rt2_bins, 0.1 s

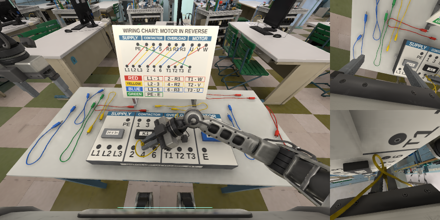R 287 77 86, -23 82 -52, -96 -28 -1, 12. L 410 400 236, 0 0 -100, 0 -100 0, 110. Base. Head 0 50. Camera 117 0 494, 64 0 -77, 0 -100 0

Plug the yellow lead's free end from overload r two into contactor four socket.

0 127 128 127 128 128 128 247 128 128 128 128 128 128 0 128 128 128 128 128
